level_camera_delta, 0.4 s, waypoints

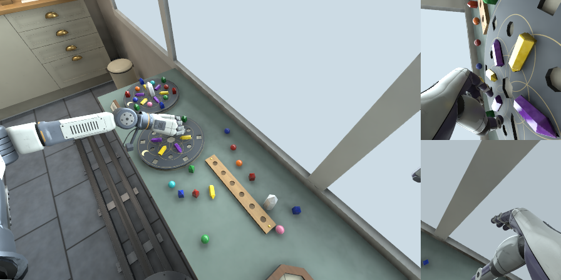R 338 236 155, 0 100 0, 81 0 59, 96, tips 15 -12 123, 21 106 124, 4 106 125, -13 107 122, -28 104 102. L -144 599 523, 27 70 66, -93 1 36, 23, tips 15 -20 124, 15 -73 125, 7 -44 74, -10 -41 65, -22 -40 59. Camera 632, 0 79 61, 100 1 0

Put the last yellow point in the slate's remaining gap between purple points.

R500500500 L518475467500494500499t500500500i500499500m500500500r500501501l501500501
